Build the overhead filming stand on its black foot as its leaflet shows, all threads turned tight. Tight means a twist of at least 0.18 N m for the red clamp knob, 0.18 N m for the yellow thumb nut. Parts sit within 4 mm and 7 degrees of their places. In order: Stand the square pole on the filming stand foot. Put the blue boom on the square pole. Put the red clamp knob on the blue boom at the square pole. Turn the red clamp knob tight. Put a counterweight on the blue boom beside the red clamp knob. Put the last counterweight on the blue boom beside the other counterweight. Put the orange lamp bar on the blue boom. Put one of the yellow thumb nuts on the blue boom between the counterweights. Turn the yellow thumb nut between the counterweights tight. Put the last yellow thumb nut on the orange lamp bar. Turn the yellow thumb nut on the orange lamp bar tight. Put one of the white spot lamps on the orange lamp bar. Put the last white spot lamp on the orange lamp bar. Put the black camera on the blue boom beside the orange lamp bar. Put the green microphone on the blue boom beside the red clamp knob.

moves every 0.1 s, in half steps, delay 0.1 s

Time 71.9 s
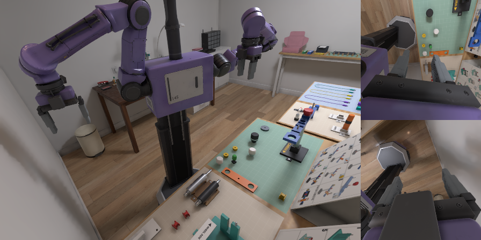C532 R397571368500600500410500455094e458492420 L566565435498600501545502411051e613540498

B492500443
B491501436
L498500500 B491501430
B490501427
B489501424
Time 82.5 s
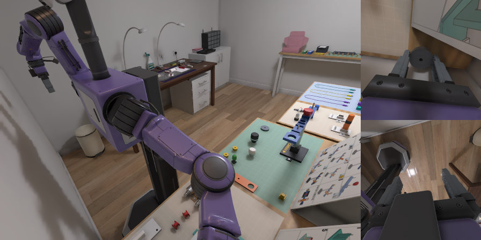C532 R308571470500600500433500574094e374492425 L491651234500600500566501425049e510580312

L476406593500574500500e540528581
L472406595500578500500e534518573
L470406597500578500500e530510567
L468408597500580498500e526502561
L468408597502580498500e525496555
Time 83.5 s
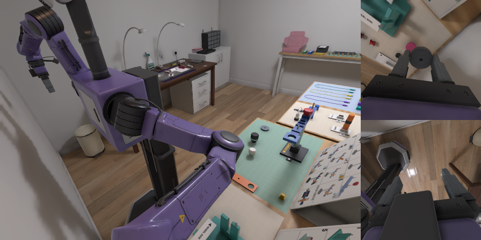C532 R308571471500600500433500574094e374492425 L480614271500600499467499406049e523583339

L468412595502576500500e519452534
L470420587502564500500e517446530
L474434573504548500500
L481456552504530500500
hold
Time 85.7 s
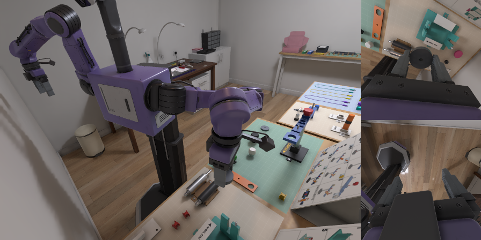C532 R314571454500600500414500551094e391493430 L525597330500600501449500414049e560572400

B449496578
B450496576
B451496574
B454497569
B458497563
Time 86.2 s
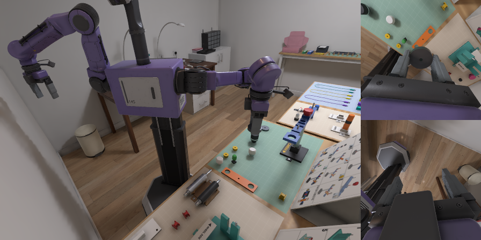C532 R325571440500600500403500524094e406493440 L563597384499600500477500403049e576572461

B463498556
B469498547
R496502498 L496498496 B475499537
B481499528
L496498494 B489499517
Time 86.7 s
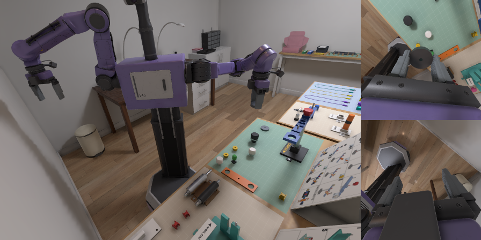C532 R335571434500600500400500504094e414493450 L579597426499600500497500400049e576572504

R498500500 B496499509
L498500492 B502499511
B506499524
R500502496 L500500498 B509500541
R502500498 L502500502 B511500554
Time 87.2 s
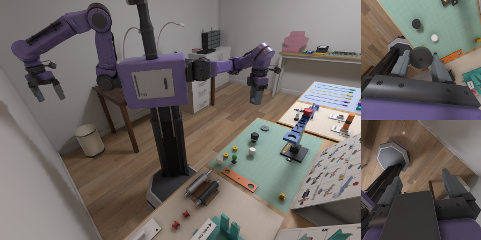C532 R337571430500600500400500499094e415492450 L581597434500600500502500400049e575572512

B513500564
B515500570
R500500498 L500498500 B517501575
R500500496 L500498500 B517501576
B516501574
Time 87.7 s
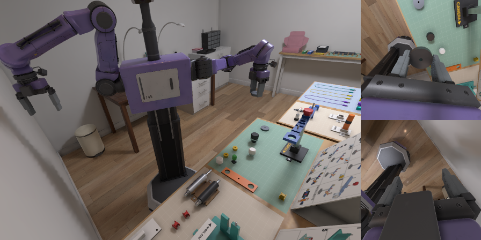C532 R353571397500600500403500476094e425492433 L590597456499600500524500403049e566572531

B515500568
B513500559
B510500548
R498502502 B507500534
R496502502 L498498498 B504500517
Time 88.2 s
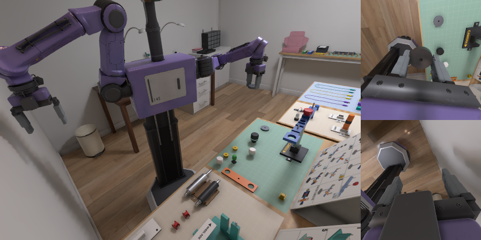C532 R375571369500600500410500456094e438493420 L594597478499600500545500411049e553572547

hold
R494500504 L498498498
R496500502
hold
hold
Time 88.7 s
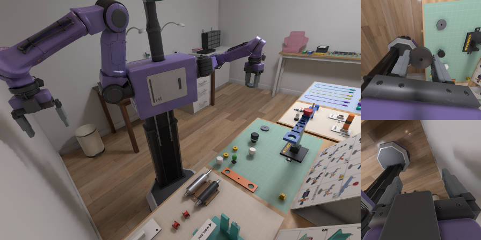C532 R380571364500600500412500452094e440492418 L594597483499600500549500413049e551572549

hold
hold
hold
L518498480
L541496461500502500500
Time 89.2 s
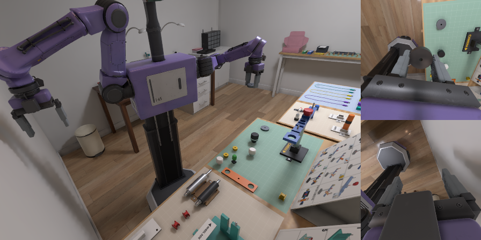C532 R380571364500600500412500452094e439492418 L594597483499600500549500413049e552572549

L570490436
L590486420500504500500
L602484409500504498500
L604486403500504498500
L605486399500504498500
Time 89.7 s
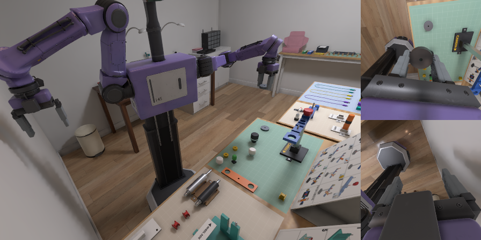C532 R380571364500600500412500452094e439492418 L609595469499600500547501412049e568568540

L605488397500504498500
L605488395498506498500
L605490395
L603492395498506496500
L603496395
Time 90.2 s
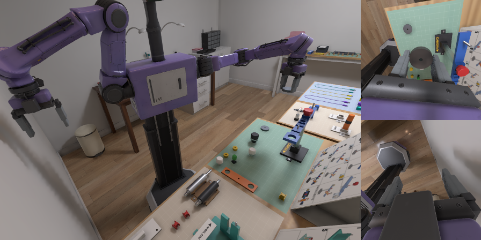C532 R380571364500600500412500452094e439492418 L630593449498600500544501410049e587562519

L599506398500504496500
L590516406500504496500
L570530428
L545538453
L525532477
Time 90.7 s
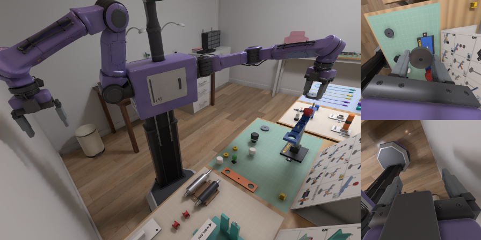C532 R380571364500600500412500452094e439492418 L647596430499600501541501409049e596556496

hold
hold
L500500500
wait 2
L498500498502500498500
L496504498504500496500
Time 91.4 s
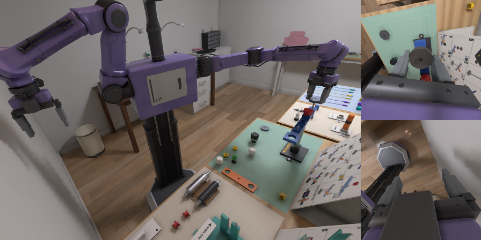C532 R380571364500600500412500452094e439492418 L649600428500600501541500409049e596556492

L496512496
L498518498
hold
L500508500
hold
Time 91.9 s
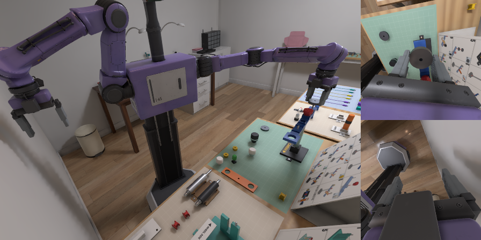C532 R380571364500600500412500452094e439492418 L649602428502600502541501409049e596557492

hold
hold
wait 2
L498512500
L498526502
L500536502
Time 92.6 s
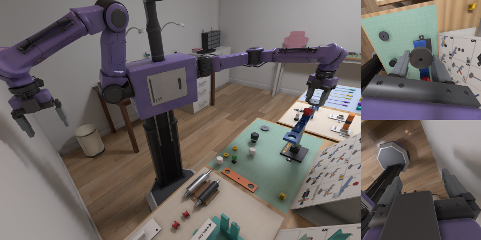C532 R380571364500600500412500452094e439492418 L649603428502600502541501409049e596557492

L500538502
L500528500
hold
hold
hold
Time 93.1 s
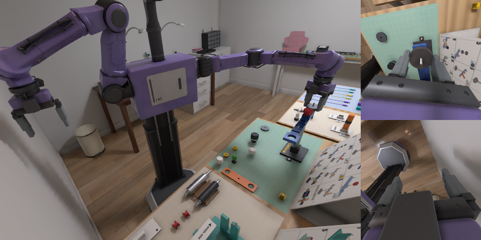C532 R380571364500600500412500452094e439492418 L649609428502600502541501409049e596558493

hold
L500498500500500500515
hold
hold
L500500500
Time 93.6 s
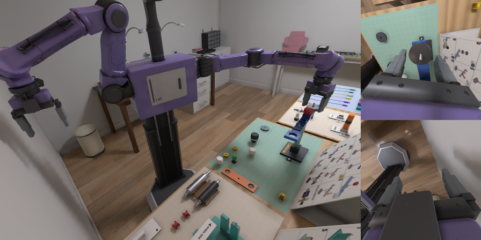C532 R380571364500600500412500452094e439492418 L649609428502600502541501409064e596558493

L500496500
L498470500
L492442504500500500503
L464426519
L433430538500498500500
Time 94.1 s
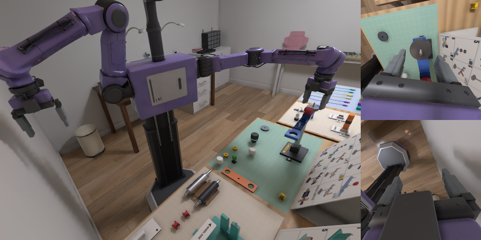C532 R380571364500600500412500452094e439492418 L648604428502600502541501409067e596557493

L410466560
L402508576498496502500
L412552586
L424582586500496504504
L440602585500496504500
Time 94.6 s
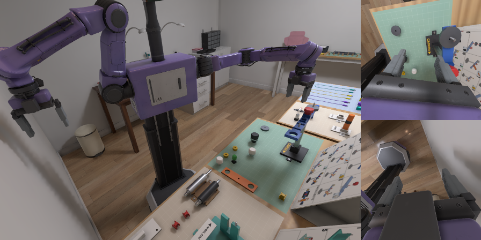C532 R380571364500600500412500452094e439492418 L632602441502600501543500410068e591560510

L450614581500496504500e446522589
L458620579498496502500e446520575
L462624577498496502500
L466626573498496502500
L468628567500496502500
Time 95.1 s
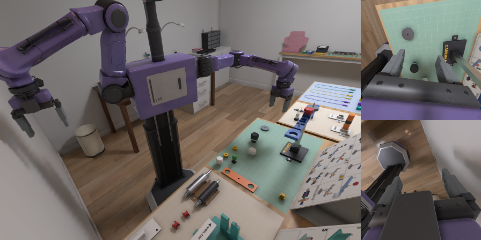C532 R380571364500600500412500452094e439492418 L623625457501600501546500411071e581566527

L472628561500496502500
L477626553
L483614540498498500500
L489594526498498500500
L496560512
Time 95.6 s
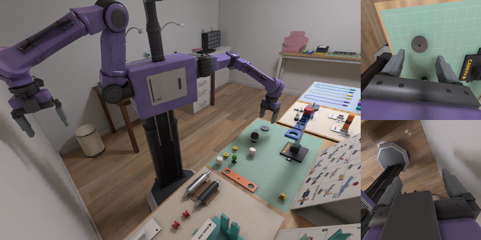C532 R380571364500600500412500452094e439492418 L618650468499600500548500412071e575568534

L498532504
hold
hold
hold
hold
L502528500500500500494
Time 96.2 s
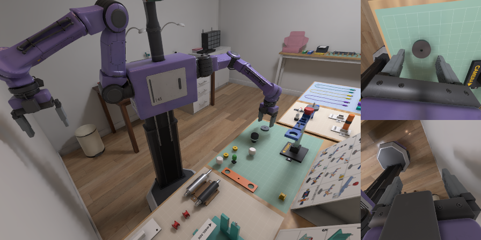C532 R380571364500600500412500452094e439492418 L618656469500600500548500412071e575568533

L504554502500500500493
L504564502
L504552502
L502532500
hold
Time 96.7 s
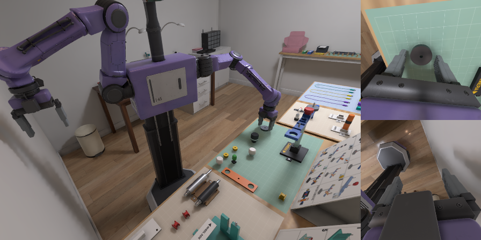C532 R380571364500600500412500452094e439492418 L619665469499600500548500412064e578568530

hold
hold
hold
L500500500500500500460
L500500500500500500460
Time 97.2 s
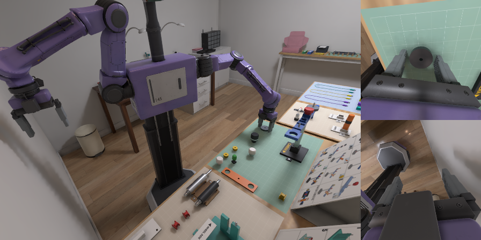C532 R380571364500600500412500452094e439492418 L619666469500600500548500412064e579568529

L500500500500500500460
L500500500500500500490
L500478500500500500490
L500440500500500500490
L500422500
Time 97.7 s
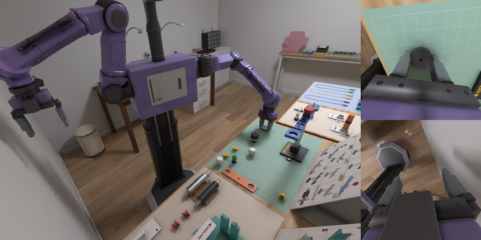C532 R380571364500600500412500452094e439492418 L619665469499600500548500412046e579568529

L498438500
L498466500
hold
hold
hold
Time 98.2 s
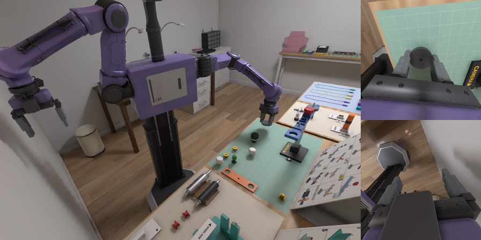C532 R380571364500600500412500452094e439492418 L619656469500600500548500412046e575568533

hold
L510478488
L521454477
L535424463500502500500
L543404457
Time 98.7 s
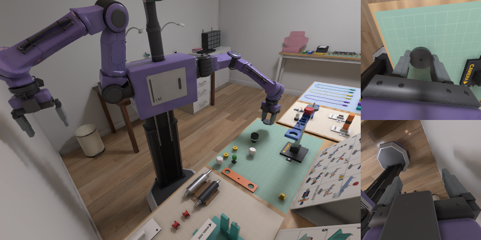C532 R380571364500600500412500452094e439492418 L621652467500600500548500412046e576568532

L549390451500504500500
L549382451500504500500
L549380451500504500500
L549378451500504500500
L547378451500504500500
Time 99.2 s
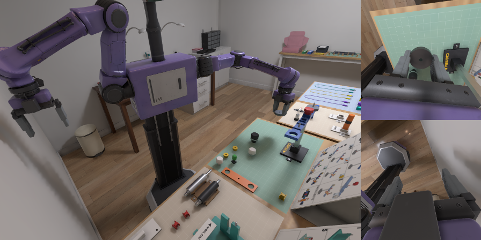C532 R380571364500600500412500452094e439492418 L630630458499600500546500411046e582566527

L547378449500504500500
L547378445500504500500
L549382441500504500500
L552388431500504498500
L556402423500504498500
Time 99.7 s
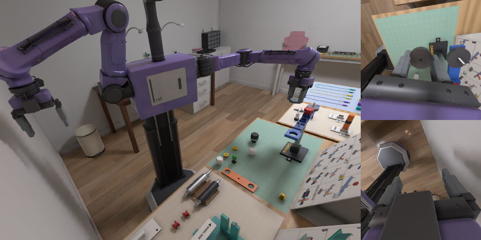C532 R380571364500600500412500452094e439492418 L640606447499600500544500410046e589562515

L558428415500504498500
L556458413500504498500
L542496433
L525526459
L512530482
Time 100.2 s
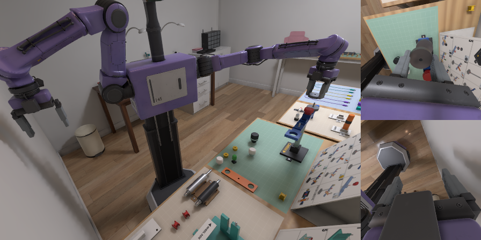C532 R380571364500600500412500452094e439492418 L650596431499600500541501409046e596555494

hold
hold
hold
hold
hold
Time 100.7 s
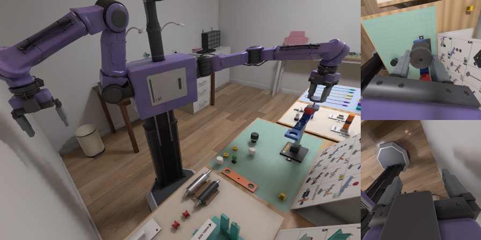C532 R380571364500600500412500452094e439492418 L652599430500600500541500409046e596555492

L498502502498500502500
L498506502496500504500
L498510502
L498516500496500502500
L498518500
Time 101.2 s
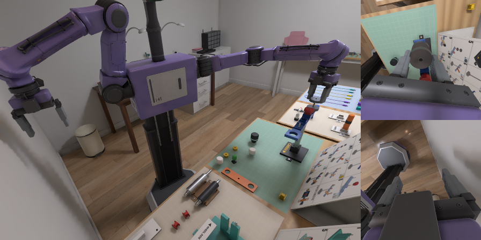C532 R380571364500600500412500452094e439492418 L651601430498600498541499409046e596556493

L498520500
hold
hold
hold
hold
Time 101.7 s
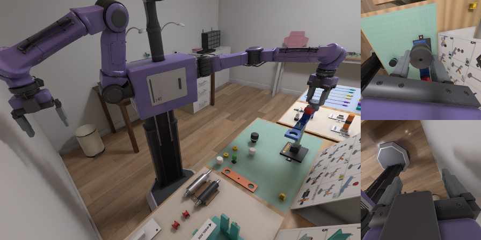C532 R380571364500600500412500452094e439492418 L651604430498600497541498409046e596556494

hold
hold
hold
L498498500
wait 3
L500506500
L500514500
L498520500
L498520498
L498514500
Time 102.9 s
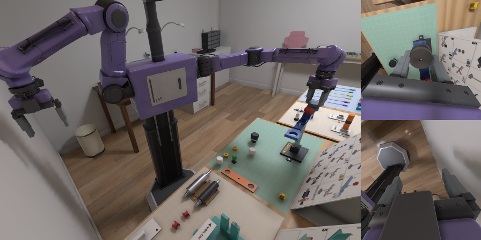C532 R380571364500600500412500452094e439492418 L651606430498600497541498409046e596557494

hold
hold
L500500500
hold
hold
L498500500500500500518
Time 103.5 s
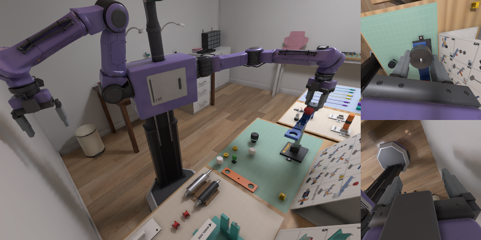C532 R380571364500600500412500452094e439492418 L651608430498600497541498409046e596557494

hold
hold
L500500500
L500494500
L498470498
L488442496500502500500
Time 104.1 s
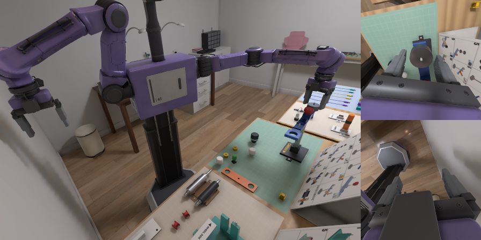C532 R380571364500600500412500452094e439492418 L651608430498600497541498409064e596557494

L458428481500512500500
L423430466500522500500
L391448453502532500500
L375468447502536500500
L365490445502540500500
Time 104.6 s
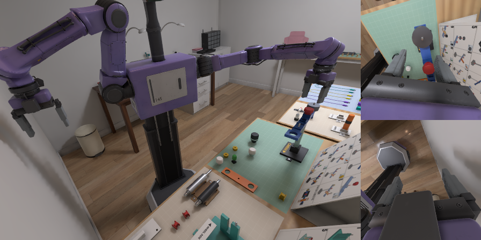C532 R380571364500600500412500452094e439492418 L641596426498600497532498405064e595555495

L363506445502542500500
L363524445500542500500e502508496
L365538445500542500500
L371554443500540502500
L379566439500542502500
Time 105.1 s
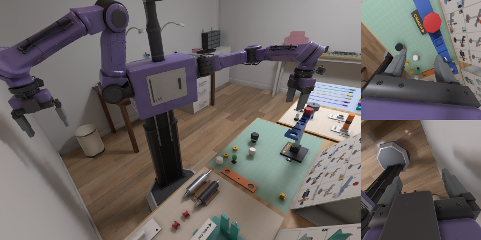C532 R380571364500600500412500452094e439492418 L615597415499600499505499400064e595555496

L388578435500542502500
L394584431500542500500
L400586427500542500500e506514424
L402586424500540500500e504520418
L404588422500540500500e500526410
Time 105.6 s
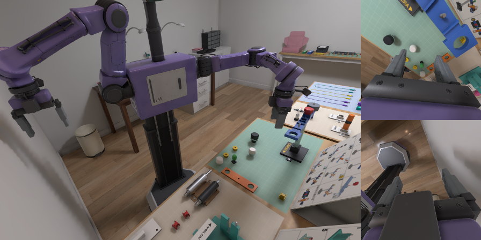C532 R380571364500600500412500452094e439493418 L593612402499600500477500403064e597556486

L406590420498542500500
L410592420498542500500
L412592418498542500500
L412594420498542500500
L414596420498540500500e467548399
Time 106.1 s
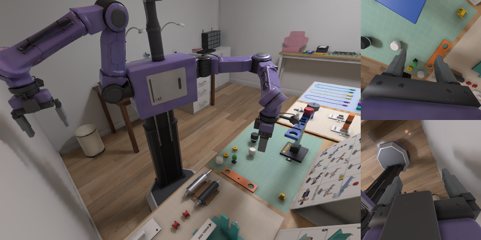C532 R380571364500600500412500452094e439492418 L575629386499600501451500413064e595561466

L420600424498540500500e460554405
L428600430498538500500e456562415
L445594447498528500500
L463582463
L480558482
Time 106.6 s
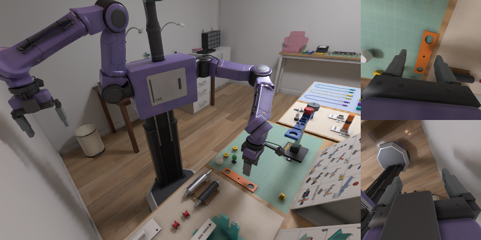C532 R380571364500600500412500452094e439492419 L560648372499600501430500429064e588571448

L492532492
hold
hold
hold
hold
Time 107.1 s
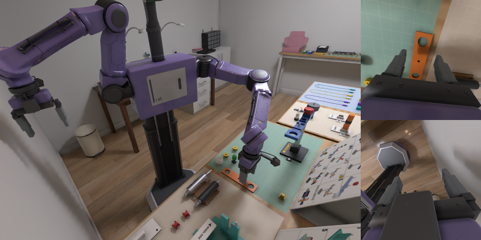C532 R380571364500600500412500452094e439492418 L557656370499600500428500431064e585575445

L498530500500500500493
L496558502500500500492
L496568504e486536494
L496558502
L498536502
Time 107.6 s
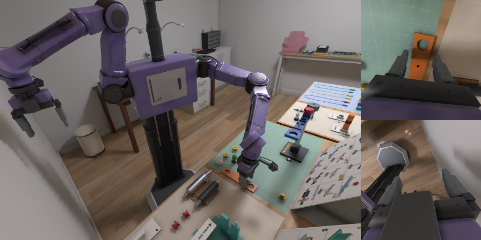C532 R380571364500600500412500452094e439492418 L557663370499600500428500431056e584578444

hold
hold
L500502500
hold
L500500500500502500460
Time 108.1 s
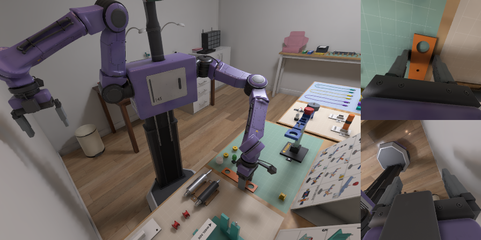C532 R380571364500600500412500452094e439492418 L556667370499600500428500431056e583580443

L500500500500502500460
L500500500500500500460
hold
L500478500
L500438500
L500422500
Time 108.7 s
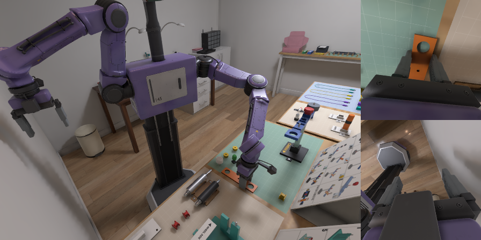C532 R380571364500600500412500452094e439492418 L556666370499600500428500431041e583580443

L500438500e512474508
hold
hold
hold
L500498500
